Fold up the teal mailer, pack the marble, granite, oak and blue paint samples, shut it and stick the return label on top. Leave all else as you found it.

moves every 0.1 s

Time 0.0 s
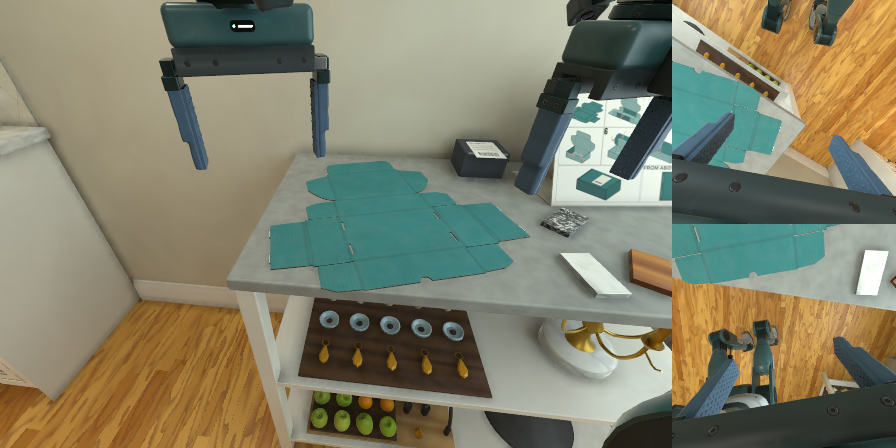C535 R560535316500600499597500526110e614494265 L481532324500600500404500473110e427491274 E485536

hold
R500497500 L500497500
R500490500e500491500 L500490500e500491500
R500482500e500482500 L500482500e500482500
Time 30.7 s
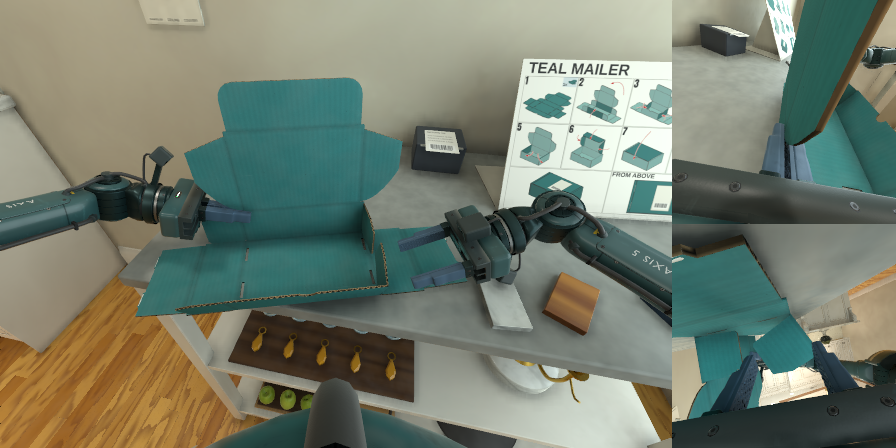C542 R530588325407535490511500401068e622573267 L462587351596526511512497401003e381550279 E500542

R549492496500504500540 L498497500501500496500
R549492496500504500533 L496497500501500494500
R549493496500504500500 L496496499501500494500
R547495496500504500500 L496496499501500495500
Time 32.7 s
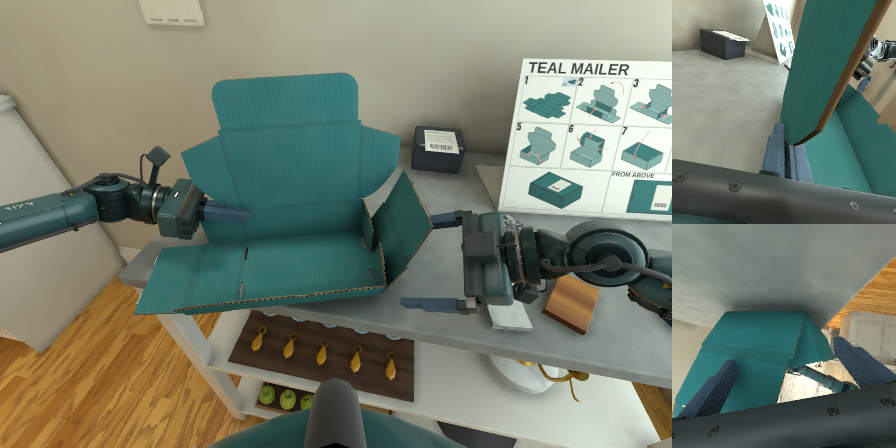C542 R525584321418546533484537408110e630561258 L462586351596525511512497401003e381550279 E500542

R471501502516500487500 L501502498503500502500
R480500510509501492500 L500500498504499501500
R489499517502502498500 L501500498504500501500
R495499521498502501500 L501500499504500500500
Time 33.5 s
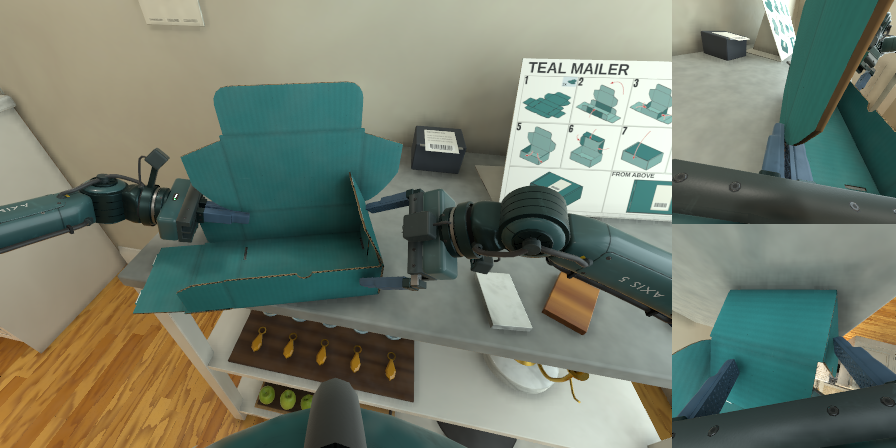C542 R511583330426557535491543410110e617569278 L462587350596526513513503401003e380550278 E500542

R479508501487490483500
R487513501489488481500
R493517501491487479500
R500519502494490477500
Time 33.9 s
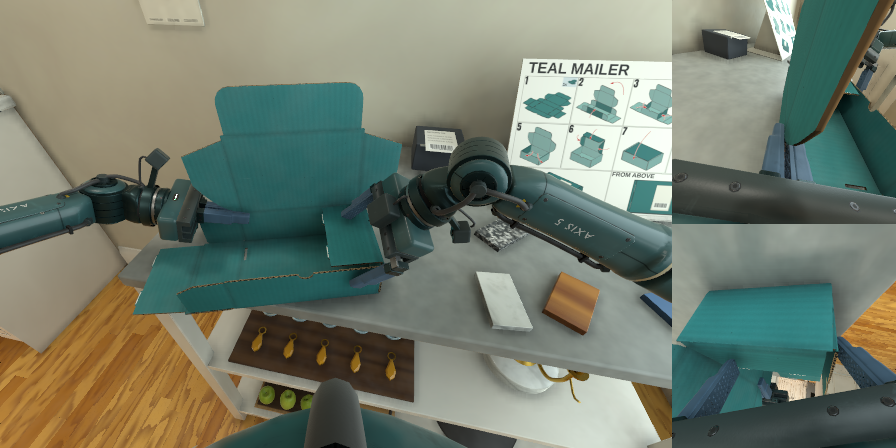C542 R506587330440579515514529405110e605565293 L462587350595527514513503401003e380550277 E500542

R504518501496491476500
R508514499502488479500
R512508496506482484500
R514504495508479487500
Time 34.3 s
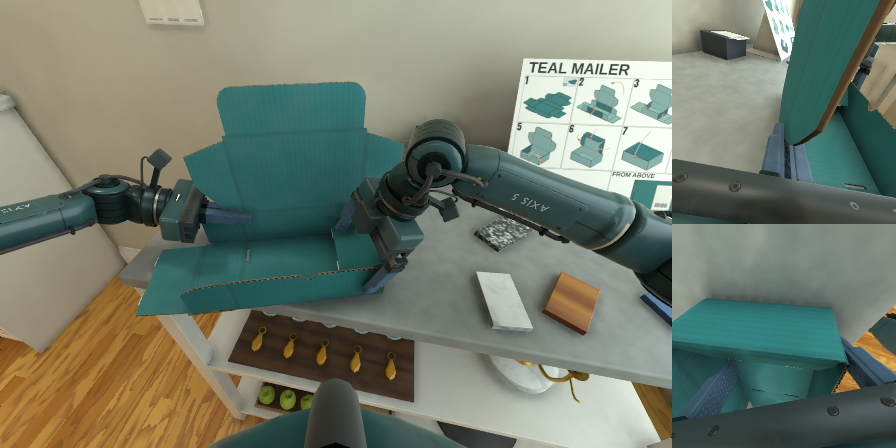C542 R508592330463592508538523411110e597560300 L463587350596526513513503401003e380550278 E500542

R514503495509478487500
R512503498510478488500
R510502501510479490500
R509501505511479491500
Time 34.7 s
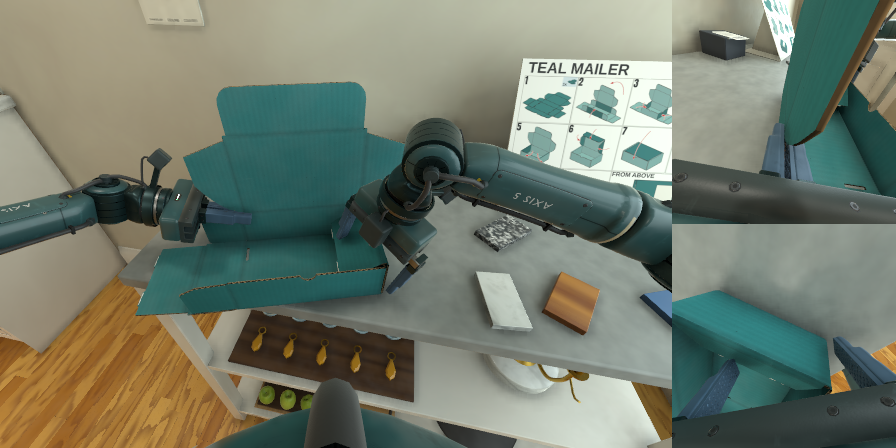C542 R513593329475596513568527431110e597556301 L462587350596526513512503401003e380550278 E500542

R508501507512478492500
R508501509512478492500
R507501509512478492500
R505500511513479492500 L499500500
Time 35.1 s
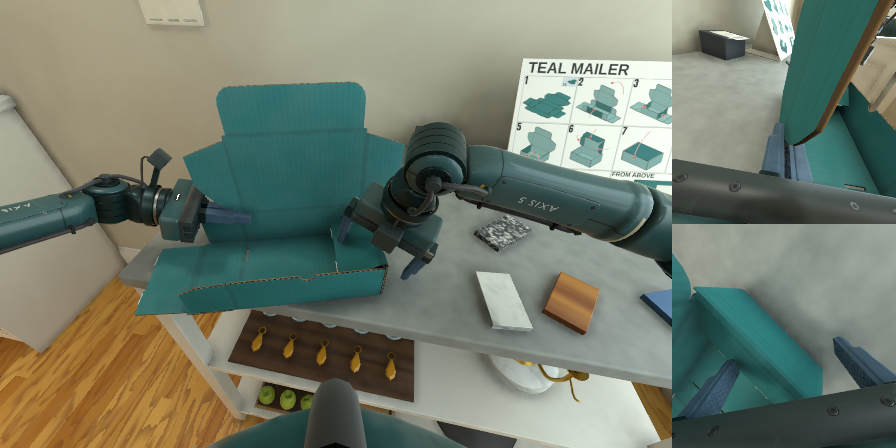C542 R516593333479595523588528462110e599554301 L462587350596526513512503401003e380550278 E500542

R504499513514480491500
R502498516516481491500
R501497517517482491500
R501497517516482491500
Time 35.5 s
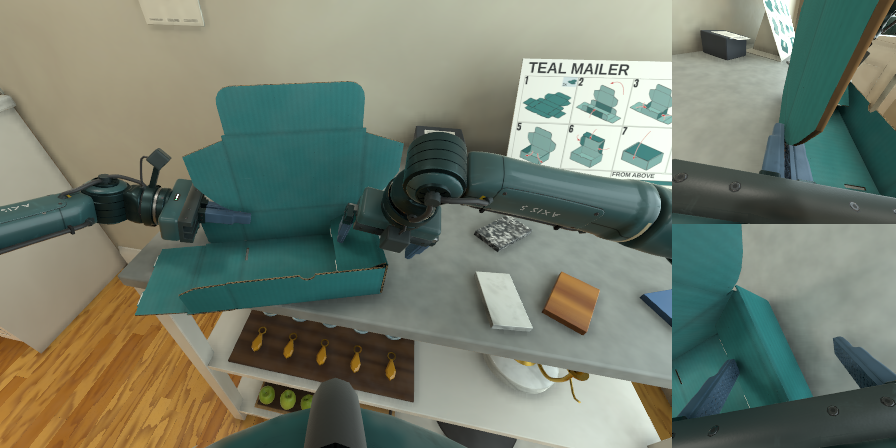C542 R517592339482591538597522494110e600552301 L462587350596526513513503401003e380550278 E500542

R501497516515483491500
R501498510510490494500
hold
hold
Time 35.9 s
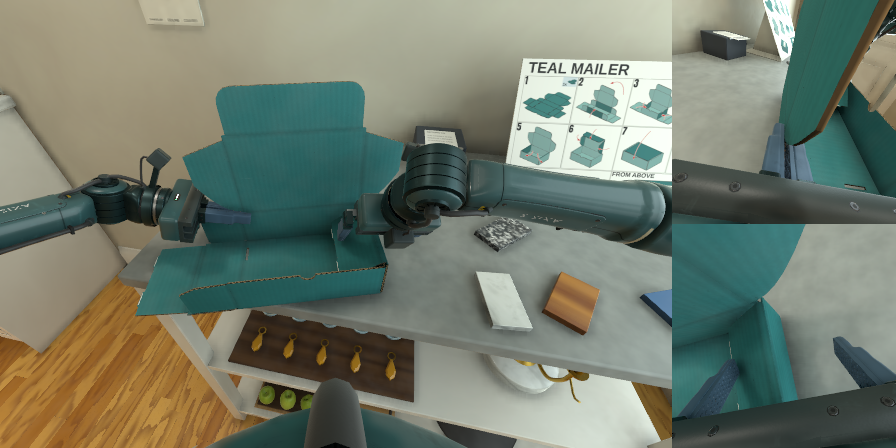C542 R517591343482586548598514513110e600551300 L462587350596526513513503401003e380550278 E500542

R499502501500500500460
R497502501500500500460
R495502500500501500460
R494500499500501500460
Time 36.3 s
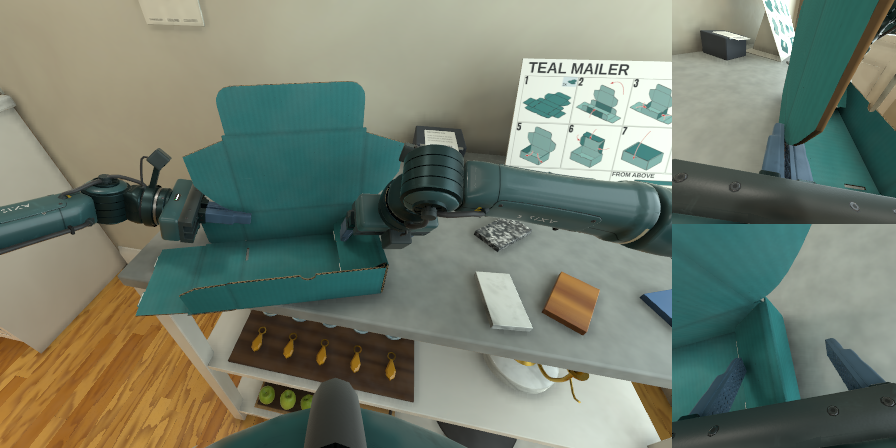C542 R516592343482586548598514513089e599551301 L462587350596526513513503401003e380550278 E500542

R493499499500500500460
R493499499500500499460
R493499499500500499460
R493500499500500500460
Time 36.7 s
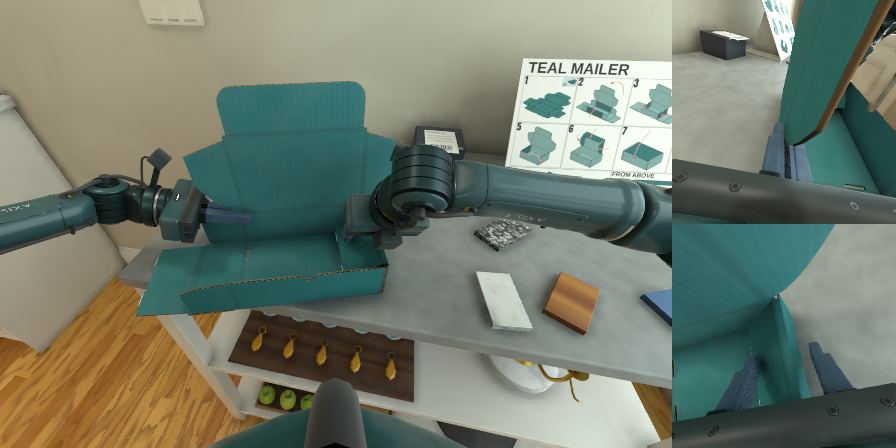C542 R513591342482586548598514513053e597551303 L462587350596526513513503401003e380550278 E500542

R494502499500500500460
R496505500500501498460
R497507499501500492490
R499508499501499487490
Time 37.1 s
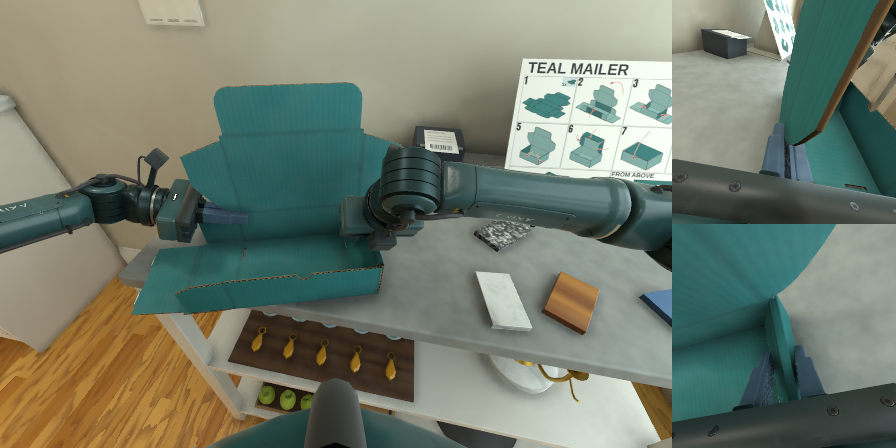C542 R512592342487586549599508512026e593550304 L461587350595527513513503401003e380550277 E500542

R502508500501499486490
R503506500501500488490
R503506500500500491490
R502506500499500494490
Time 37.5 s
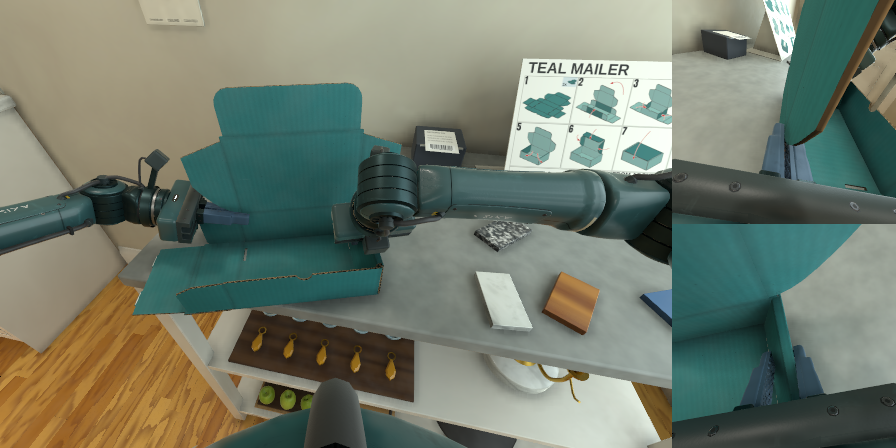C542 R513593342497586551599496513023e589548307 L461587350596526513513503401003e380551278 E500542

R503505500499500500490
R503505500498500505500
R504505500497500508490
R503505500497500510491
